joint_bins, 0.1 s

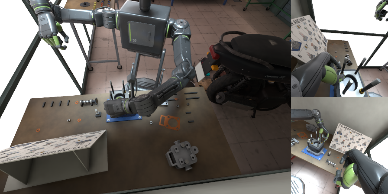R joints 101 70 -57 107 106 -91 29, 406 -271 1098, -10 24 -97, 94 35 -1, 11, tips 18 28 106, 17 66 108, 6 44 74, -10 40 66, -22 39 60. L joints 82 14 -61 50 114 -81 -8, 551 -17 952, -55 -38 -75, -57 82 0, 8, tips 15 -30 125, 15 -64 125, 7 -44 74, -10 -40 66, -22 -39 59. Torso joints 299. Base. Camera 842 195 1498, -54 -11 -83, -24 97 3

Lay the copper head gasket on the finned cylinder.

128 128 128 128 128 128 128 30 128 128 128 128 128 128 128 128 128 128 128 128 128 128 128 129 128 128 128 128 127 129 22 128 128 128 128 128 128 128 128 128 128 128 128 128 128 128 128 128 128 128
